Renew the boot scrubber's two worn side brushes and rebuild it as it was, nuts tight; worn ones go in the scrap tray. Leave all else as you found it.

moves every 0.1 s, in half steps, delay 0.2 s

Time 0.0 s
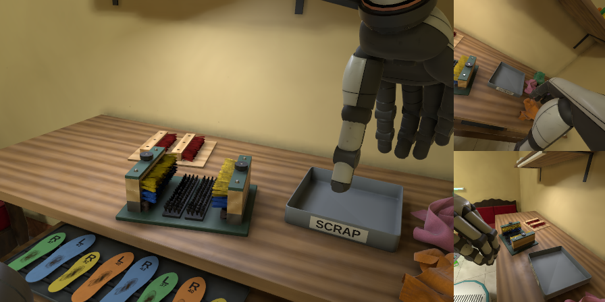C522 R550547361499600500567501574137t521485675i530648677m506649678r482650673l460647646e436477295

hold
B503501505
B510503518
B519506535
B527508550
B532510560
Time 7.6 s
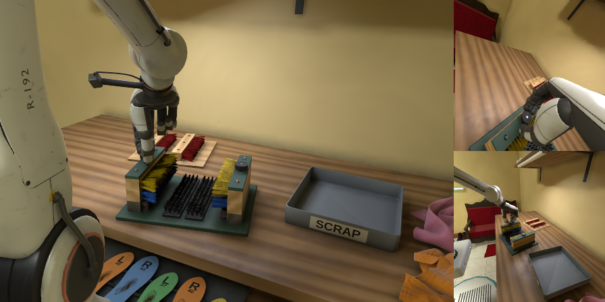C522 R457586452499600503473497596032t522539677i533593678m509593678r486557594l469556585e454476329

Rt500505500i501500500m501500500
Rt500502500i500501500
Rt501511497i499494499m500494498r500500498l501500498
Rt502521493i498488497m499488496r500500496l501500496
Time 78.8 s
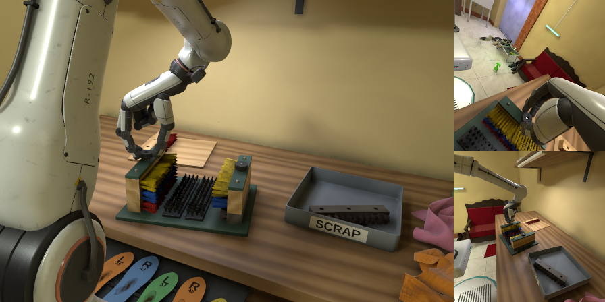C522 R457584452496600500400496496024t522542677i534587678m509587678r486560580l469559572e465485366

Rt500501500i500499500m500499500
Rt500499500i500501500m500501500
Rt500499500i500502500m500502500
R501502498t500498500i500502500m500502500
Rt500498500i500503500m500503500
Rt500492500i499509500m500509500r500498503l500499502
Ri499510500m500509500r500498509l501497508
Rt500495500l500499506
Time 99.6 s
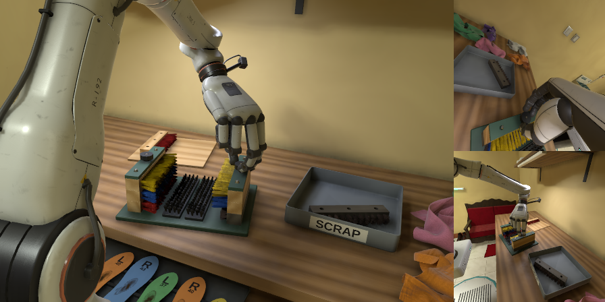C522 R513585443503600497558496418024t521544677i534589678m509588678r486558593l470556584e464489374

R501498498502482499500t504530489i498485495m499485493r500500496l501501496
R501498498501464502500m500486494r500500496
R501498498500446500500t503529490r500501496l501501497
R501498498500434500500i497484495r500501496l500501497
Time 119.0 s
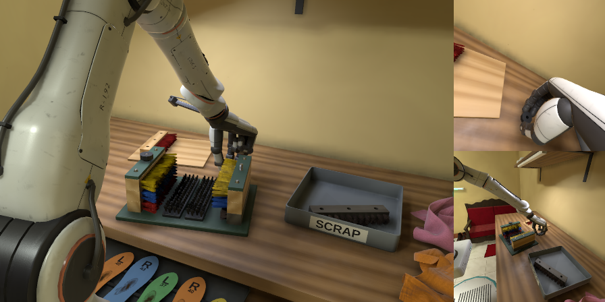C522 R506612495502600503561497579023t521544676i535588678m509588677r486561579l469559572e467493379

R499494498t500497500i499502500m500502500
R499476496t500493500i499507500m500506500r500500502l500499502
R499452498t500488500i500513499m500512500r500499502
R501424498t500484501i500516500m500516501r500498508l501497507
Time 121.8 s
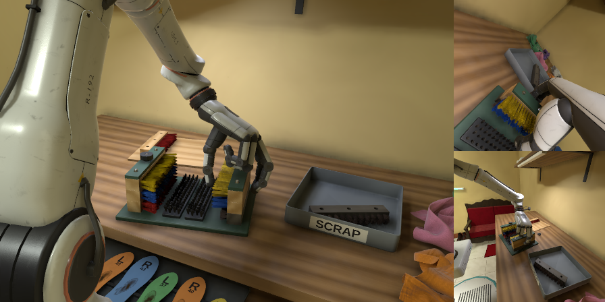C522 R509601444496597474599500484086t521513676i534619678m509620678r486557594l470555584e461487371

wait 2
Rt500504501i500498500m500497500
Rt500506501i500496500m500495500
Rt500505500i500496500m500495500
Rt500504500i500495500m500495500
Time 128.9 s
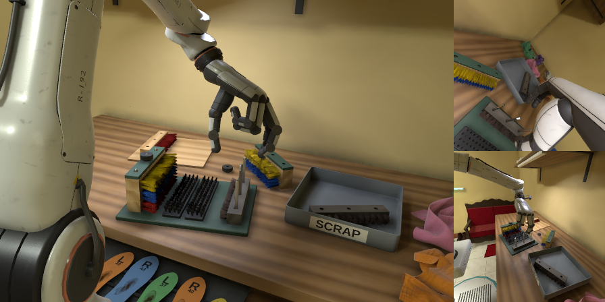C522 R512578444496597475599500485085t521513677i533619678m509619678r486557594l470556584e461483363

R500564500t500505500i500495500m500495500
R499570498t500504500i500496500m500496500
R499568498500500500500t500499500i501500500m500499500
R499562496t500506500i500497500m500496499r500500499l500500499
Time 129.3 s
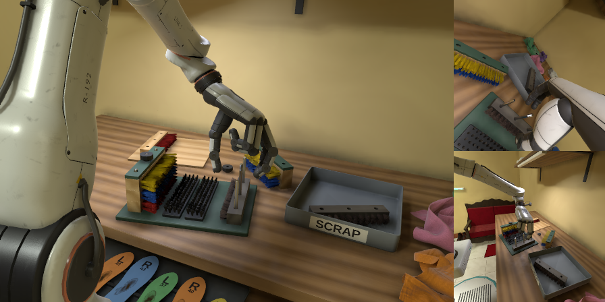C522 R511594444495597474599500484072t521519677i533612678m509612678r486557594l470556584e462486369

R499552498t500501500i500499500m500499500r500500501l501500500
R499536498t500507499i500496499m500496499r500500499
R499526498t500499500i500501500m500501500r500500501l500500501
Rt500499500i500501500
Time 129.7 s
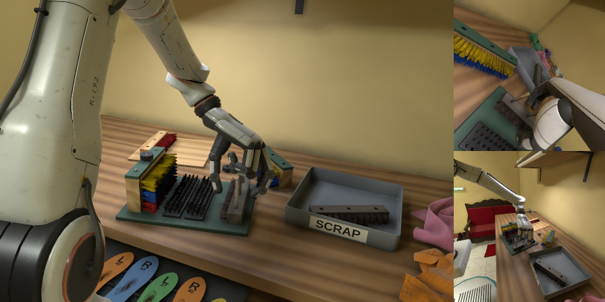C522 R511605444495596474599500484067t521522677i534611678m509610678r486557594l470556584e463489373

R501502498
hold
Rr500500499
Rt500503500i500497500m500498500
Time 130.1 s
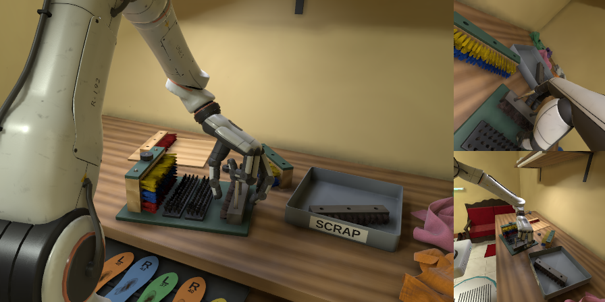C522 R511608444495597474599500484068t521522676i534611678m509611678r486557594l469556585e463489375

Rt500505500i500495500m500495500
hold
Rt500504500i500495500m500495500
Rt500504500i500495500m500495500
Ri500495500
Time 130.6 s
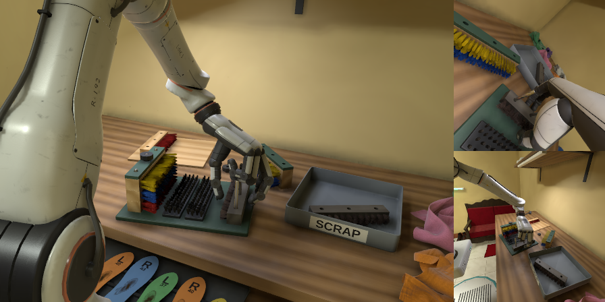C522 R511608444496597474599500484058t521527677i534606678m509605678r486557594l469556585e463489375

Rt500504500i500495500m500496500
Rt500504500i500495500m500496500
Rt500504500i500495500m500496500
Rt500504500i500499500m500495500
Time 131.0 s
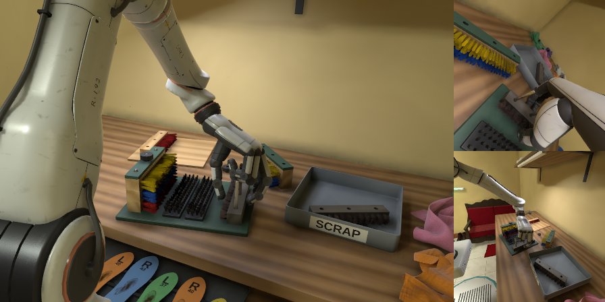C522 R511608444496597474599500484048t522531677i534600678m509600678r486557594l469556585e463489375

Ri500499500m500499500
Rt500510498i499495499m500496499r500501497l501500497
Rt501517496i499491498m499493497r500500496l501501496
Rt501518496i499491498m499492497r500500496
R499494498t501519496i499489498m500490497r500500496l501501496
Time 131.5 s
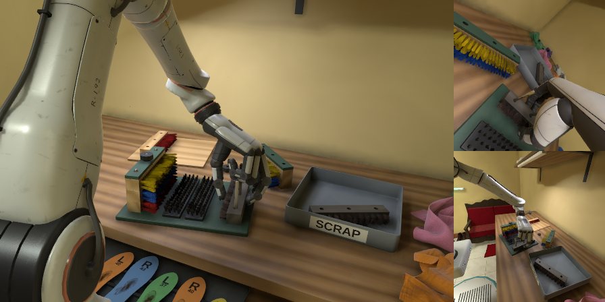C522 R511608444496597474599500484044t521534676i533598678m509598678r486557591l470556582e463489375

R499476498m500490497r500500496
R499454498r500501496l501501497
R499436498r500501496l500501497
R499426498
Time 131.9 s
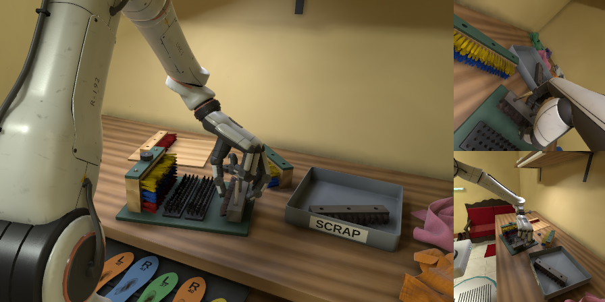C522 R511603444496597474599500484043t521534676i534598678m509598678r486557586l470557578e463488373

R499420498r499501496l500501497
R499420498
R501420498r500501497l500501497
R508422500500494500500
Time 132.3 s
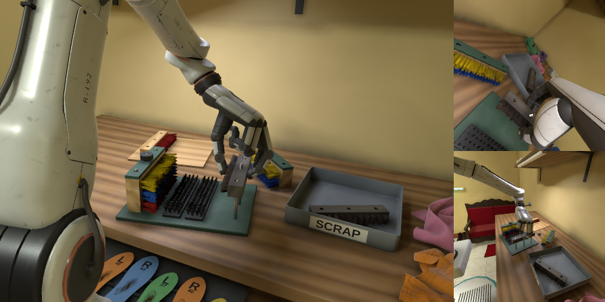C522 R511589444496597475599500484043t521534677i534598678m509598678r486558583l469558575e462485368

R534446503500472500500r500502498
R560470508498452501500
R574490511499440498500
R580500511501436498500
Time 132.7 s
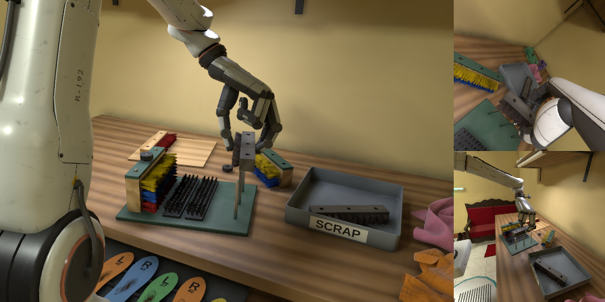C522 R519575445500596473600501503043t521534677i534598678m509598678r486560580l469559573e461482360

R579506509502436499500
R580508511504434499500
R580514511504434499500
R579520509504436499500
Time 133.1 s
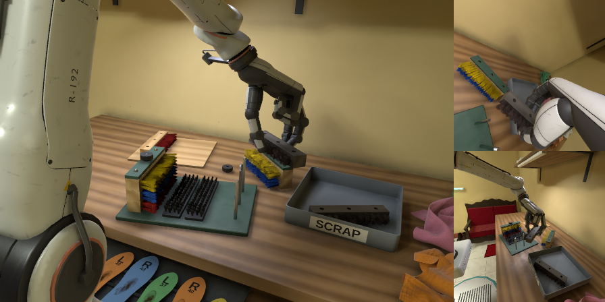C522 R536576449512596476587502550043t521534677i534598678m509598678r486560580l469559573e464480352

R566524507504448499500
R555524506506458498500
R549524505506460498500
R547524504503464497500
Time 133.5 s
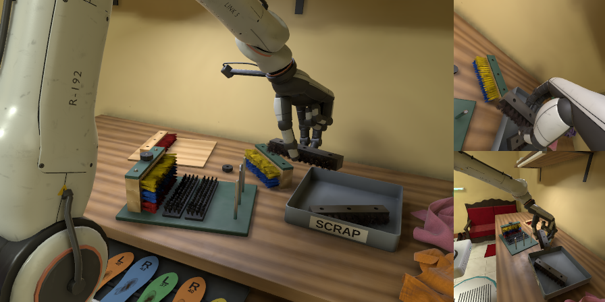C522 R551581451520596483559502581043t521534677i534598678m509598678r486560580l469559573e469480352

R542522503503468497500
R540520502504470499500
R538520502502472501500
R538520502502472501500
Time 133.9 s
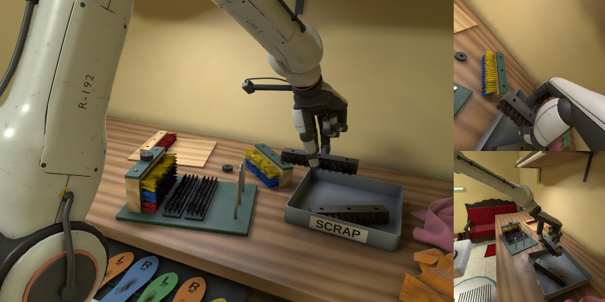C522 R561586453524596489536501593043t521534677i534598678m509598678r486560580l469559573e476483354

R540522503502470499500
R542522503502468499500
R540524503502468499500
R540522503502470499500
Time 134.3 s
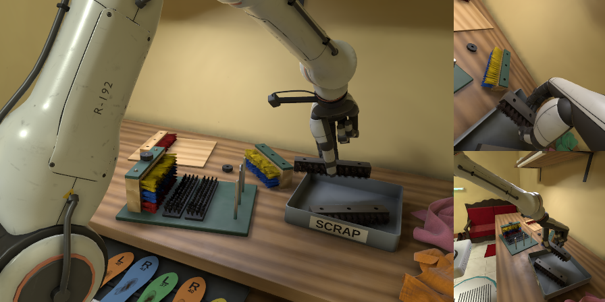C522 R570591454526596495514501599043t521534677i534598678m509598678r486560580l469559573e484487358

R538520504502472499500
R528514503502478501500
hold
R501498498502498499500
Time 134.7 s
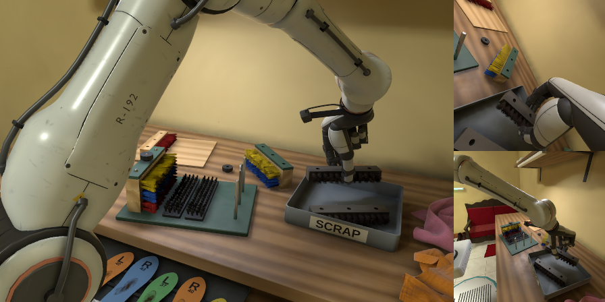C522 R578596456526597501493501600043t521534677i534598678m509598678r486560580l469559573e494493362

hold
hold
hold
hold
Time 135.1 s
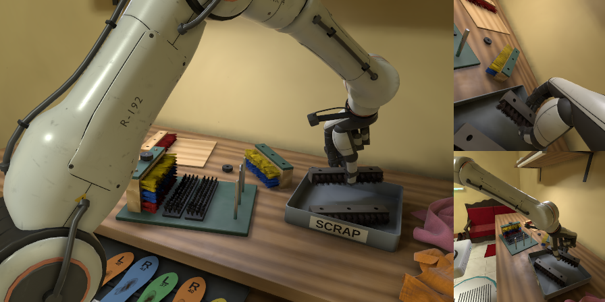C522 R578596455526597502492500600043t521534677i534598678m509598678r486560580l469559573e495493361

Rt502519496r499501499
R496496499
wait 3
R499520498
R499542498
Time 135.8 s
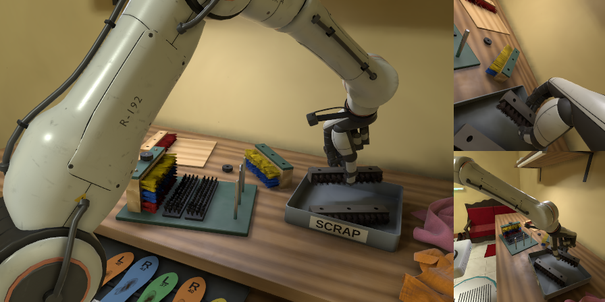C522 R578596456526597502492500600043t521534677i534598678m509598678r485561579l469559572e494493361

R499554498
R500550500
R498540499
R498524499
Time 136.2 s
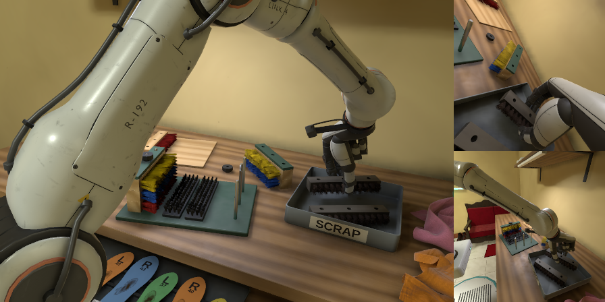C522 R578605456526597502492500600043t522534677i534598678m509598678r485561579l469559572e497496364

R498510499
hold
hold
Rt502514497i499492498m500493498
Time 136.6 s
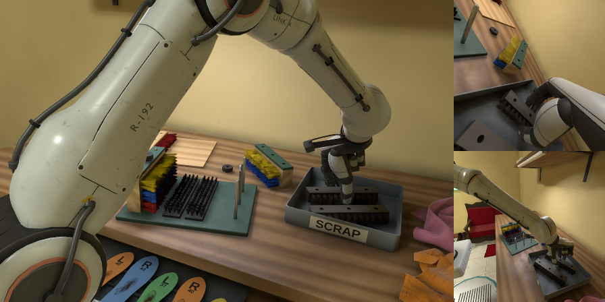C522 R578610456526597502492500600043t521534677i534598678m509598678r485561579l469559572e498497365

R499498498t501505499i500497499m500498499
Rt500499500i500501500m500501500
Rt500499500i500501500
Rt500498500i500502500m500502500
R498494499t500498500i500502500m500502500
R498476499t500495500i500507500m500506500r500499502l500499502
R496452499t500495500m500506500l500500504
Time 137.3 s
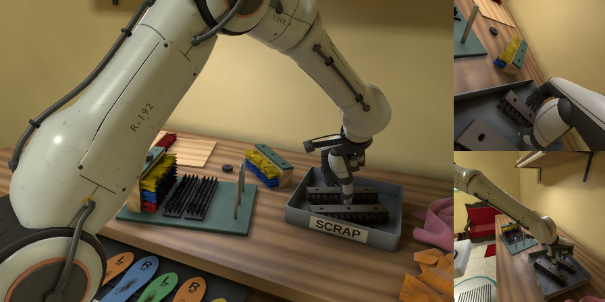C522 R578610456526597502492500600048t521531677i534600678m509600678r485561579l469559572e498497365

R483430507500496500500t500497500r500497508l500498504
R463422516498490501500r500498506l501497508
R440432529498482501500
R419450539500476500500r500500503l501501504
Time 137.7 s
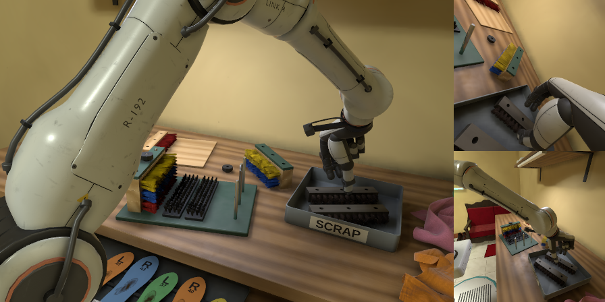C522 R576599457526597503489500599058t521527677i534606678m509606678r486558585l468558577e495494363

R411458545500474500500r500500503l501500503
R410460543500474500500r500500503
R410460543501474502500r500500503
R410460543501474502500r500500503l501500501
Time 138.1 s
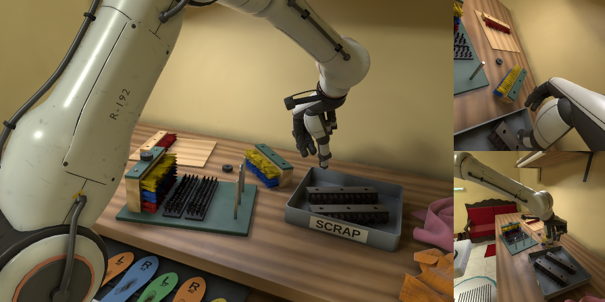C522 R556587467526596508470500595059t521527677i534606678m509606678r486558590l469556583e486489362

R409460546501474502500r500500503
R411464545499474502500
R411474545499474502500
R407484546501472502500
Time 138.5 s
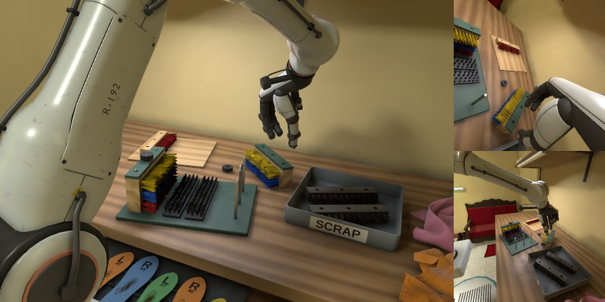C522 R536579477524596512452501588059t521527677i534606678m509606678r486557593l470556584e481488364

R407496546501472502500
R405504547501472502500
R407516546501472502500
R407520546502472501500
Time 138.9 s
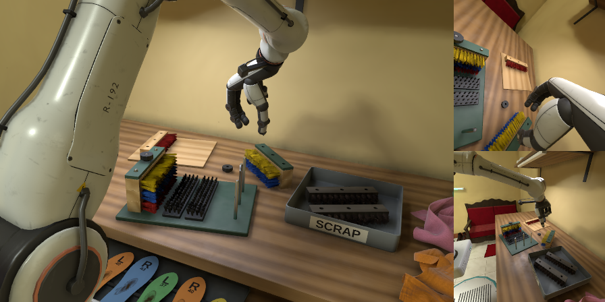C522 R518577487521597516436501577059t521527677i534606678m509606678r486557594l470556584e478489368

R409522546502474501500
R409522546501474502500
R410522543501474502500
R411522545502472501500
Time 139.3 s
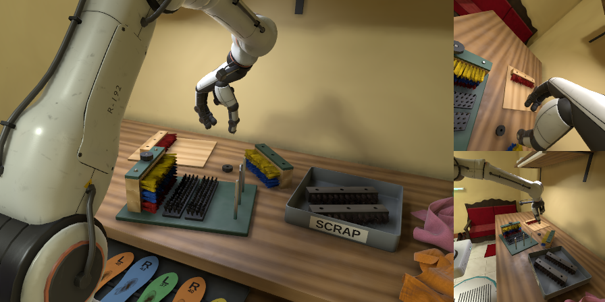C522 R495582499517597520420501560059t521527677i534606678m509606678r486557594l470556584e475494378

R411522545502472501500
R411524545501474502500
R411524545501474502500
R409522546502472501500
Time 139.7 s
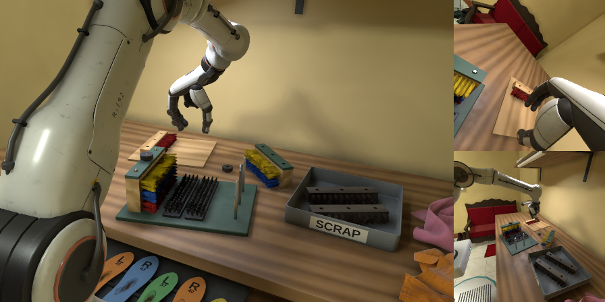C522 R475588510512597523409501542059t521527677i534606678m509606678r486557594l470556584e471501389

R411522545502474501500
R418520541501476502500
R436516532501480502500
R454510523502486501500
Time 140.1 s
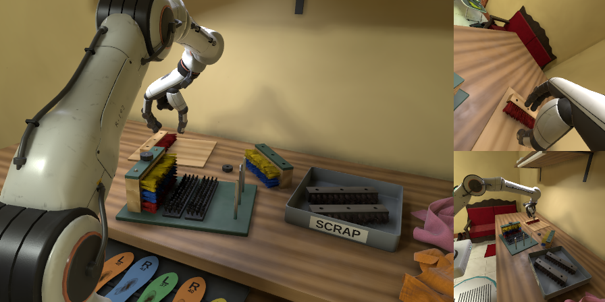C522 R455593520507597524403501523059t521527677i534606678m509606678r486557594l470556584e466514401

R478502510
hold
hold
R503498497501500502500
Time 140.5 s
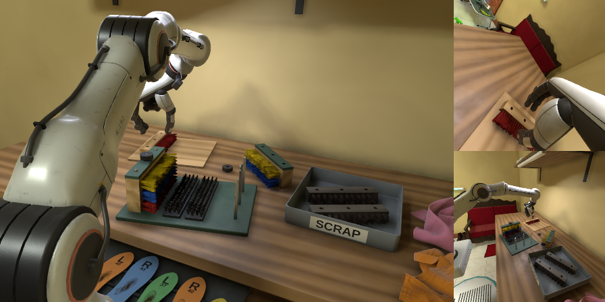C522 R449595524505597525401501517059t521527677i534606678m509606678r486557594l470556584e464520405

R501498498
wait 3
R503496497
hold
hold
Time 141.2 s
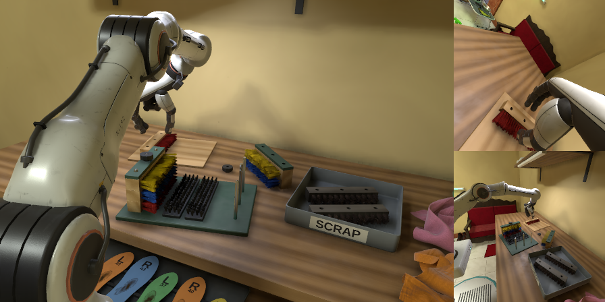C522 R449595524505597525401500517059t521527677i534606678m509606678r486557594l470556584e465520405

R501498498
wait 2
R500516506t500495500i500505500m500505500
R500536516t500490500i500509500m500509500
R502550524500498500500t500491500
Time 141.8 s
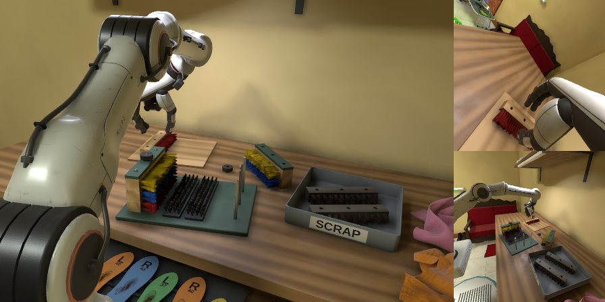C522 R449595524505597525401500517059t521527677i534606678m509606678r486557594l470556584e465520405

R503546526
R503538520
R503524512
R504510505
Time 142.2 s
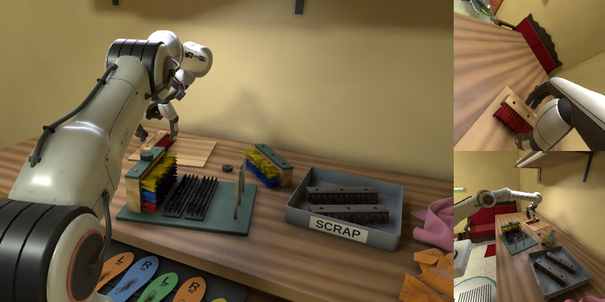C522 R449605529504597525401500516077t521517677i534615678m509615678r486557594l470556584e465534411

hold
hold
hold
Rt500508500i500495500m500495500
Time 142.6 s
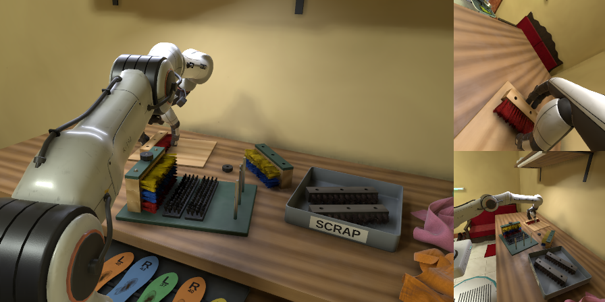C522 R450608531504597525401500516077t521517677i534615678m509615678r486557594l470556584e466536412

hold
Ri500495500m500495500
Rt500499500i500494500m500495500
Rm500495500
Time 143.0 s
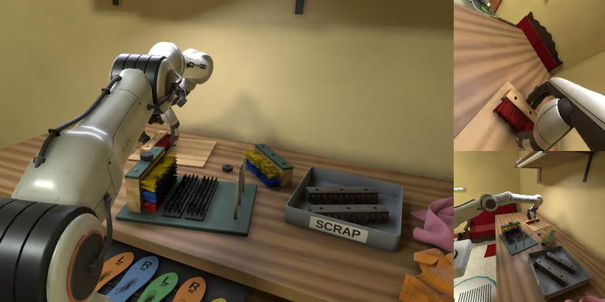C522 R450608531504597525401500516066t521524677i534611678m509611678r486557594l470556584e466536412

Rt500506499i500498499m500498499r500500499l500500499
Rt501516498i499497499m500497499r500500496l500500496
Rt502523497i499494499m499495498l501500496
R501484496t501519497i499492499m499493498r500500496l501501496
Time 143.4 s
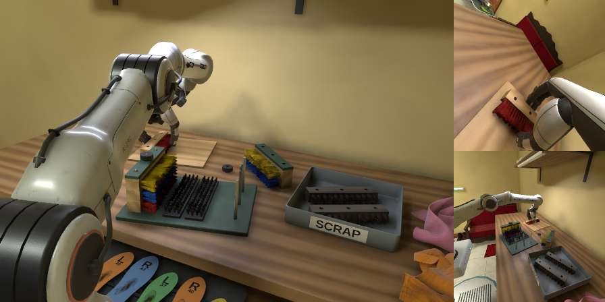C522 R450608531504597525401500516064t521523676i534608678m509608678r486557593l470556584e466536412

R501462496500502500500t501519497i499489499m500490498r500500496l501501496
R506448490500510500500t501518497r500501496
R513452478500520500500m500490498r500501496l500501497
R519456470500528500500r500501496l500501497
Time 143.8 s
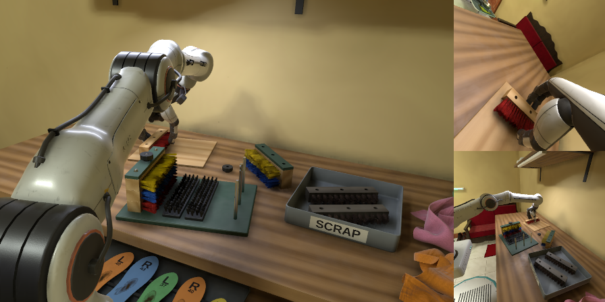C522 R450603531505597525402500518062t522526676i534609678m509609678r486557587l470557578e465531410

R520460468502530499500
R523458463502536499500r500501496l500501497
R529454453500546500500
R533448445501554502500
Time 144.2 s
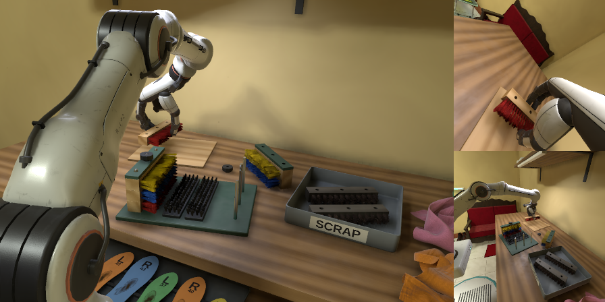C522 R453596526509597524406500535062t522526676i534609678m509609678r486558583l469558575e465516402

R538446442500558500500r499502498l500501499
R538444442499560498500
R535452447499556498500
R532458450499550498500
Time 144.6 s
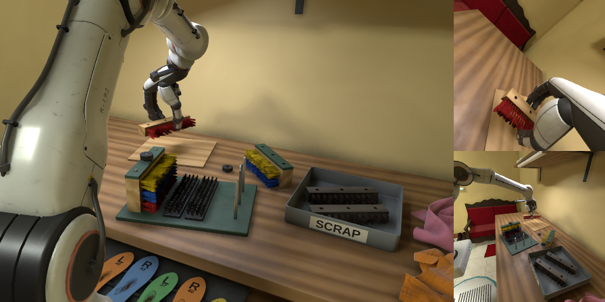C522 R461585514517597519428499569062t522526676i534609678m509609678r486559580l469559573e462496384

R532468452498548499500
R532478456498548499500
R532486456499548498500
R530490457499546498500
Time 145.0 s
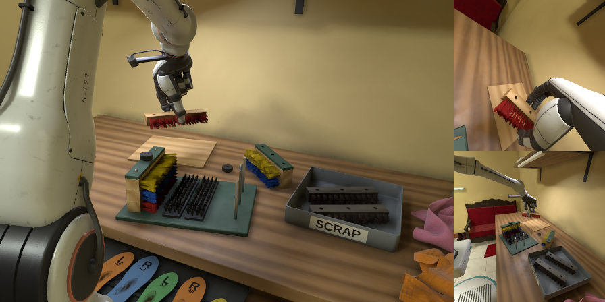C522 R469576502523597509466499594062t522526676i534609678m509609678r485560580l469560573e458484366

R532494456497546497500
R533496456497548497500
R536496451497554497500
R542496447497558497500
